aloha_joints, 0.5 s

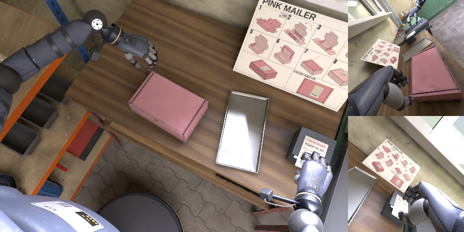R joints 26 91 -57 112 -10 -22 99, 516 -449 153, 42 -1 -91, 91 -1 42, 31, tips 15 24 125, 21 70 126, 4 70 126, -12 70 121, -28 72 109. L joints 64 38 -64 72 101 -63 -53, 615 152 158, 3 -11 -99, -26 96 -11, 31, tips 15 -24 124, 21 -69 125, 4 -70 125, -12 -70 122, -28 -73 109. Torso joints 767. Base. Camera 219 -228 981, 31 22 -93, 46 -89 -6
[1.111, 0.659, -1.110, 1.264, 1.762, -1.103, -0.919, 0.32, 0.015, -0.024, 0.124, 0.021, -0.069, 0.125, 0.004, -0.070, 0.125, -0.012, -0.070, 0.122, -0.028, -0.073, 0.109, 0.452, 1.583, -1.000, 1.949, -0.166, -0.382, 1.736, 0.33, 0.015, 0.024, 0.125, 0.021, 0.070, 0.126, 0.004, 0.070, 0.126, -0.012, 0.070, 0.121, -0.028, 0.072, 0.109, 0.767, 0.000, 0.000, 0.000]

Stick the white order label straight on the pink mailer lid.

[1.111, 0.659, -1.109, 1.261, 1.763, -1.104, -0.922, 0.32, 0.016, -0.024, 0.125, 0.021, -0.069, 0.125, 0.004, -0.070, 0.125, -0.012, -0.070, 0.122, -0.028, -0.073, 0.109, 0.480, 1.633, -1.080, 1.822, -0.672, -0.261, 2.253, 0.33, 0.015, 0.024, 0.125, 0.021, 0.070, 0.126, 0.004, 0.070, 0.126, -0.012, 0.070, 0.121, -0.028, 0.072, 0.109, 0.767, 0.000, 0.000, 0.000]
